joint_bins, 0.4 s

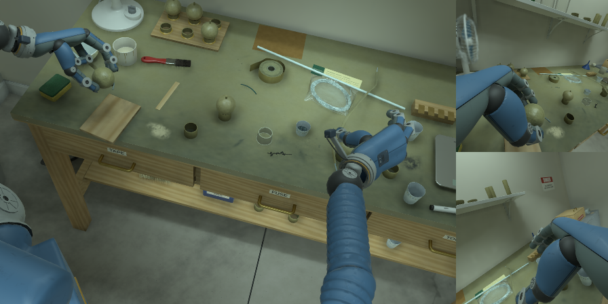R joints 104 2 59 59 31 25 -28, 1002 173 249, 43 71 -56, 90 -34 26, 121, tips 27 1 198, 42 148 200, 11 148 200, -18 64 106. L joints 34 133 109 110 -158 27 132, 425 737 205, 41 -53 -74, -83 -55 -7, 60, tips 27 -28 198, 42 -114 199, 11 -115 200, -19 -68 90. Torso joints 272. Camera 180 -322 1246, 34 48 -80, 86 -50 7

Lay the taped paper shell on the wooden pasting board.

128 128 128 128 128 128 128 202 128 128 128 128 128 128 128 128 128 128 128 128 128 128 128 128 128 128 128 75 128 128 128 128 128 128 128 128 128 128 128 128 100
